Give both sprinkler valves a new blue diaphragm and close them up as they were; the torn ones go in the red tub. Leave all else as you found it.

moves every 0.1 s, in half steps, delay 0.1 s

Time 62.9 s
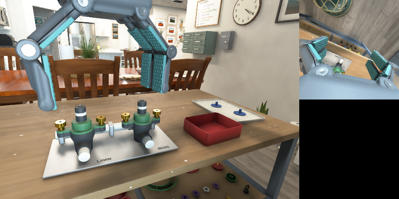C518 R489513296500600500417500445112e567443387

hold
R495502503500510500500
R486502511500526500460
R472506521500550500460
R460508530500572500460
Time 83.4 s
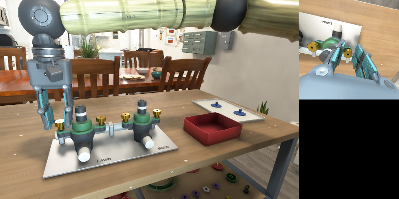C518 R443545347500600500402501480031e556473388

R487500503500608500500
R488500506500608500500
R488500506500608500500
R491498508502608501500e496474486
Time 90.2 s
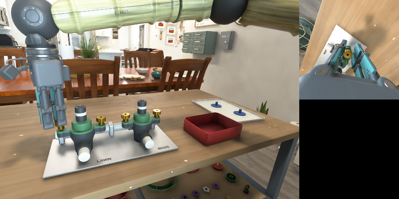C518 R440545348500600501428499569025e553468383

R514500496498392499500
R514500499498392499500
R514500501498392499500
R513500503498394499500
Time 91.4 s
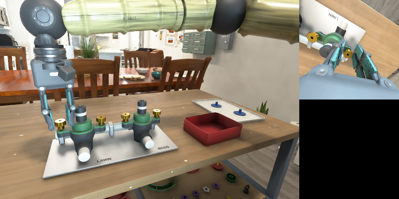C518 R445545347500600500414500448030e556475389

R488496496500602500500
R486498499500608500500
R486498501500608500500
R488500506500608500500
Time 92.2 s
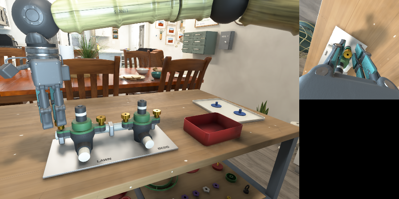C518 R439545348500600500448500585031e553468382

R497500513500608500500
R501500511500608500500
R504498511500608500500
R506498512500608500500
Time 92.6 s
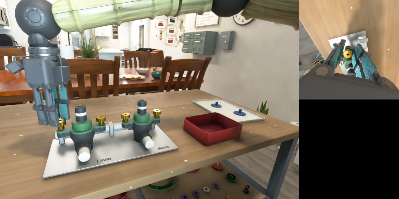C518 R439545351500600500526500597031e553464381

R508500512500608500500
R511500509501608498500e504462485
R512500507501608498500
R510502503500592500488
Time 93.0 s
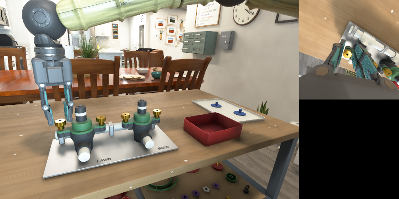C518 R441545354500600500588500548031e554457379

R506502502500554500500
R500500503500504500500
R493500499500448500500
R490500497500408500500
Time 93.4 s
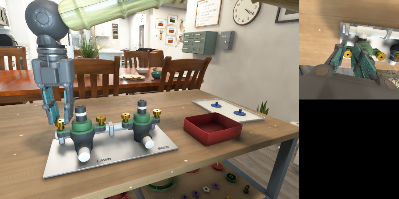C518 R442545354500600500597500525023e555453377

R488500493500392500500
R489500491500390500500
R492500488499390502500
R494500488499390502500e498524509
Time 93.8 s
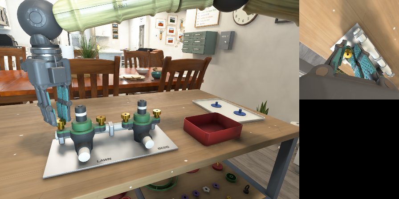C518 R440545352501600501551499586023e553461379

R497500487499390502500e500522510
R499500486497390500500e501526511
R503500487497390500500e503522513
R504500488497392500500
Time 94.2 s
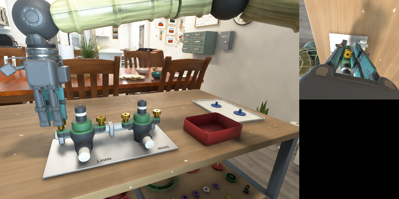C518 R439545349501600501472499596023e552466381

R507500488497392500500
R510500490497392500500
R512500492497390500500
R512500494498390499500
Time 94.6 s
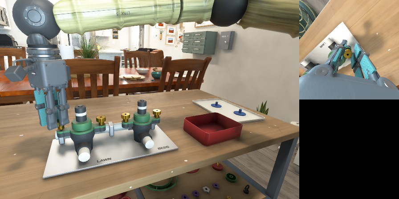C518 R441545347500600500411500546023e554470384

R514500496498392499500
R513498500498394499500
R513498503498396499510
R510498503500422500508
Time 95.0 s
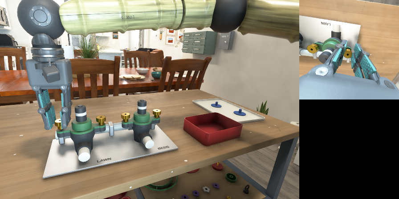C518 R444545347500600500405500468023e555474388

R506500499500460500500
R500500497500514500500
R493498497498566499500
R488496496500596497500
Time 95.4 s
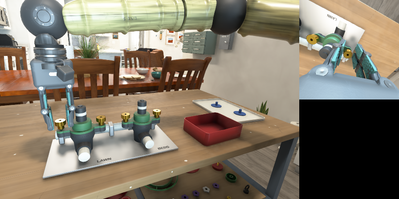C518 R444545347500600500410500456031e556475389

R487498497501606498500
R486498501502608501500
R487498503500610500500e494474482
R488500506500608500500e492476481
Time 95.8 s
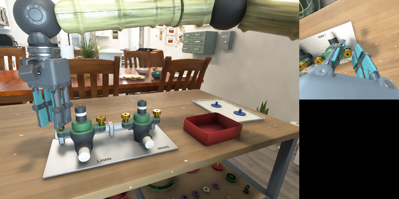C518 R441545347500600500405500532031e554472386

R489500507500608500500
R491500511500608500500
R493498515500610500500
R497500513500610500500
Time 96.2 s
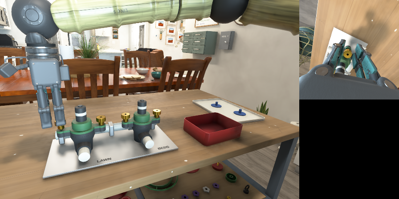C518 R439545349500600500458501591031e553468382

R500500510502608501500
R503500513502608501500
R506498512500608500500
R506498512500608500500e503468490
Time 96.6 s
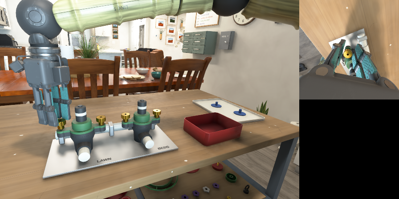C518 R439545352500600500537500593031e553463381

R510500510501608498500e503466487
R512502507500608500500e504464488
R512502504500604500488
R507500503500572500500
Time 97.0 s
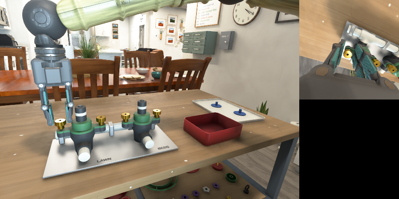C518 R441545354500600500593500538031e554456379

hold
R496500499500468500500
R490500497500418500500
R489500494500396500500
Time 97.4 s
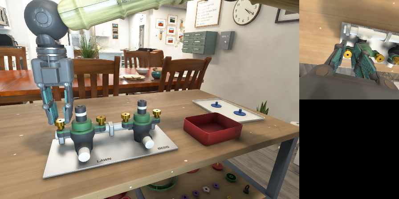C518 R441545354500600500594500535024e554454378

R489500491500390500500
R492498488499390502500
R494498488497390500500
R497498487497392500500e498524509
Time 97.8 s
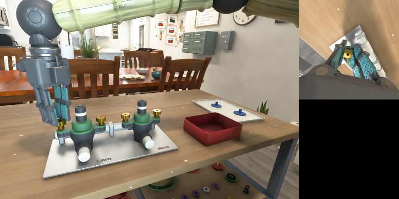C518 R439545352500600501540499592023e553462380

R500498487497392500500
R503498487499392502500
R506498487499390502500
R507498488498390499500
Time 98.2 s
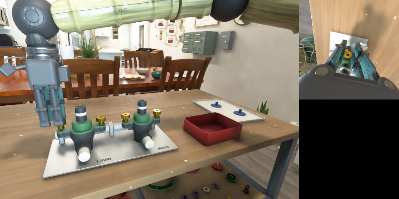C518 R439545349500600501460499592023e553467382

R510496490498392499500
R512496492498394499500
R512498494498392499500
R514500496500390500500
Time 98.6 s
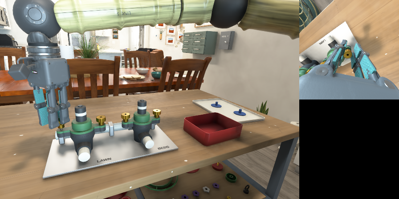C518 R441544347500600500406500535023e554471385

R514500499500392500500
R514498501500396500500
R512498504500410500500
R506500502500448500500
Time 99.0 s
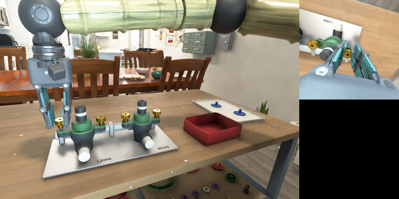C518 R444544347500600500409500458023e556475388

hold
hold
hold
R500486500
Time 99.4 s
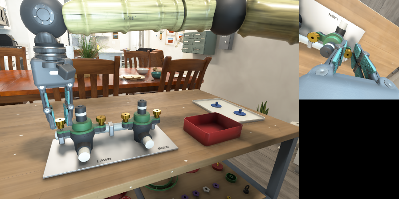C518 R445544347500600500416500445023e556476389

R501474498500504500500
R501470493500520500500
R500480484500540500500
R498496477501564498500e491480482
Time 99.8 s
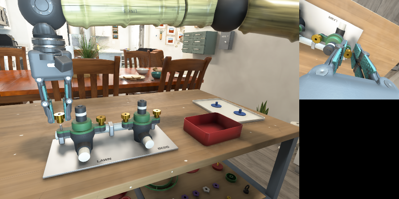C518 R445540346500600500411500454023e557473389

R497512472501584498500e486484479
R495522471500592500500e489488481
R497528475499592502500
R499528476499594502500
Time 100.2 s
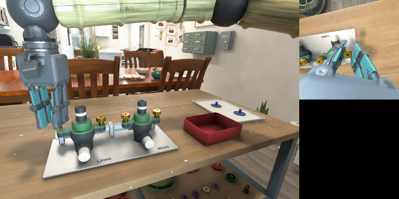C518 R444543340500600500401500514023e554470385

R499526476500594500500
R498526477500594500500
R499528482500592500500
R503532484500588500500
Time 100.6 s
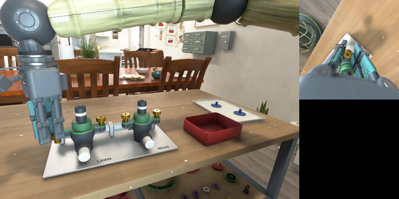C518 R443549336500600500433500575023e552469382

R503536487500580500500
R502544488500554500500
R502550494500528500500
R501546498500512500500
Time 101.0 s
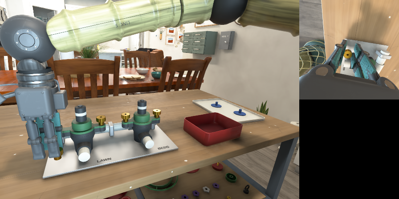C518 R444558333500600500477500597023e550469379

R500534500
R500516500
hold
R500500500
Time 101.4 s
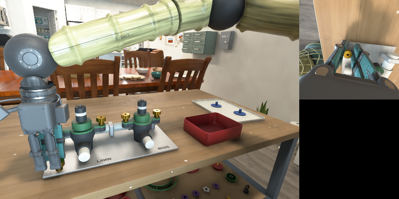C518 R444564333500600500480500598023e549473379

hold
R501500498500500500513
hold
hold
hold
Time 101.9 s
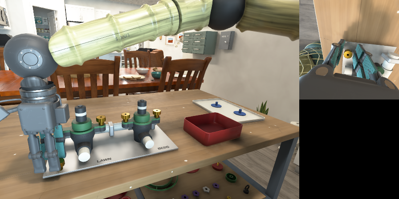C518 R444564333500600500480500598037e549473379

R500498500
R500482500e503482497
R500460500500500500495
R500432500
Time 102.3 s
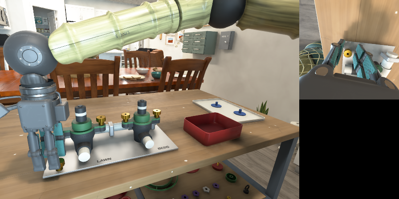C518 R444562333500600500480500598036e550471379

R502414501500502500500
R506402505500508500500
R512406510500520500500
R525424520500542500500
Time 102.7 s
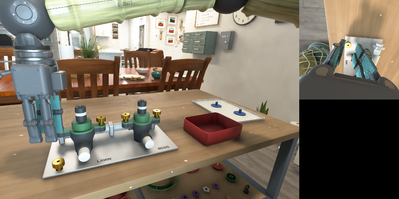C518 R445543334500600500484500599031e552462379

R536450529500564500500
R541474536498576499500
R541490538498578499500
R540496540501580498500
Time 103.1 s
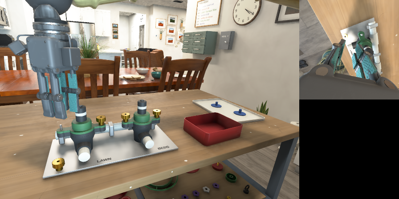C518 R452534340499600500531500595031e560450383

R541496538501582498500e537452512
R540494540498582499500e536452509
R537496543498582499500
R536500542500578500500
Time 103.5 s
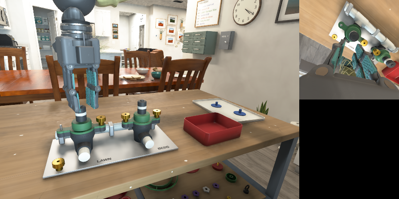C518 R461533349499600500580501559031e568440386

R532504536501570498500
R523516526501550498500
R513530516500530500500
R504536508500514500500
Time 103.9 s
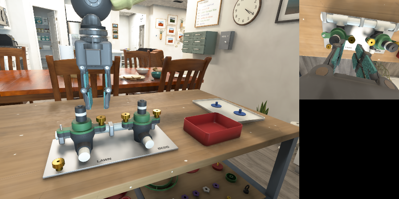C518 R467535355500600500598500519031e574434387

R500532503
R501520498
hold
hold
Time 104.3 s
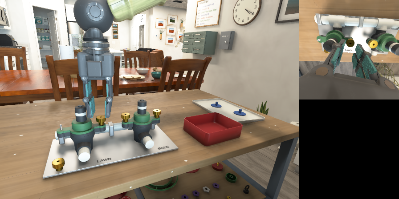C518 R467541356500600500599500515031e573436388

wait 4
R500510500
R500522500
R500526500
R500520500
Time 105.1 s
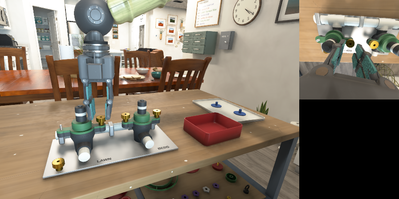C518 R467543356500600500599500515031e572437388

hold
hold
R500500500500500500485
hold
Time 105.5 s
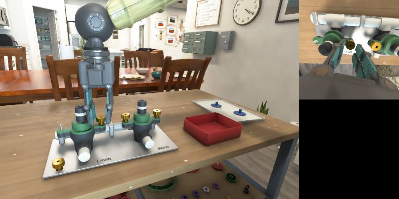C518 R467546356500600500599500515031e572438388

hold
R501500498
hold
hold
R507500501500452500500
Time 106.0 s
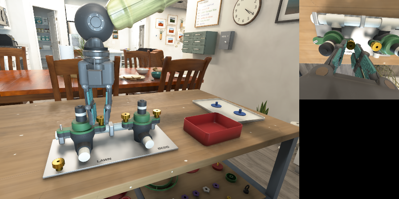C518 R467546356500600500599500515024e572438388

R512500504500406500500
R512498507498388499500
R511498509498390499500
R508498512500392500500
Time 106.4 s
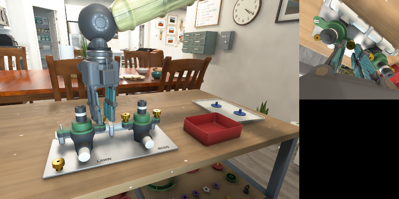C518 R469546357500600500570500571024e574444394

R506498512500394500500
R503498513498396499500
R500498513497396500500
R498498512499396502500
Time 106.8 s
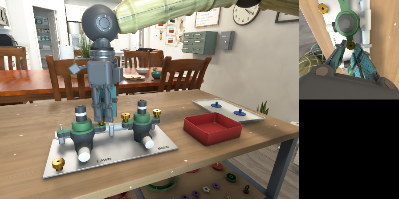C518 R470546360501600500499500600024e577453402

R496498512499396502500
R494498511500396500500
R491498508500396500500
R489498507500394500500
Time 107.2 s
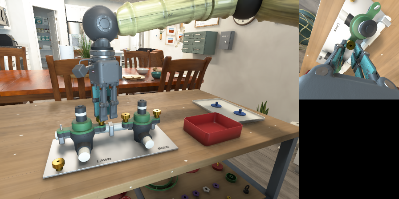C518 R469546363500600500429500571024e578461406

R489498504499396502500
R489498501499396502500
R487498500499396502500
R488498496500396500500
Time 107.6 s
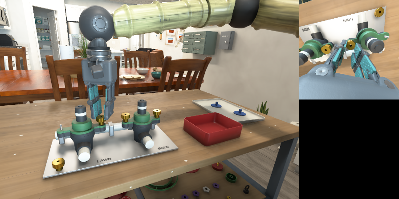C518 R467546364500600500400500501024e577468407

R489498494502400501510
R493500497499432502507
R497500497499474502500
R504498501500530500500
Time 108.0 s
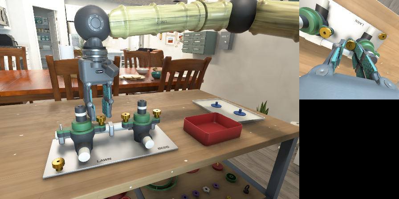C518 R465546363500600500417500445031e575472407

R510496503500578500500
R513496503500600500500
R514498501500604500500
R513500497500604500500
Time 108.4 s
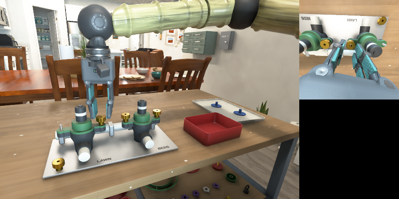C518 R467545364500600500400500498031e576469407

R511500496500604500500
R512500494500604500500
R509498492500604500500
R509498489500604500500e500460484
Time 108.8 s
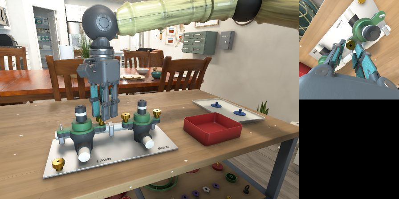C518 R469545363500600500427500568031e578463407

R506500487500602500500
R504500485500604500500
R502500488500604500500
R500498487500604500500
